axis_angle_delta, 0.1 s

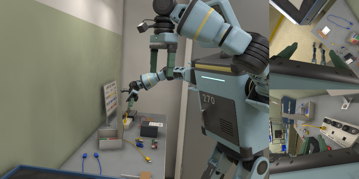R 346 -602 155, 39 72 -57, 19 -67 -71, 28. L 538 234 486, 0 0 -100, 0 -100 0, 110. Base. Camera 876 907 542, -34 -93 -16, -94 34 5

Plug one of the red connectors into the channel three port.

right position: -1.1 0.3 1.4; rotation: 0.31 0.75 -0.58 17.2
left position: 0.0 0.0 0.0
base: 0.0 0.0 0.0
